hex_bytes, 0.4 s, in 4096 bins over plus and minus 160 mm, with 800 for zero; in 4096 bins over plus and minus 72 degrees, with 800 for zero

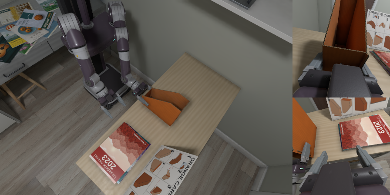R -93 891 364, 59 62 -52, -66 0 -75, 94. L 118 948 473, 76 8 -65, -65 0 -76, 87. Base. Camera 1013, 8 89 45, 100 -9 0

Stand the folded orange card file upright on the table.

8008008008008008000007FE8027F98047FC801000800800800
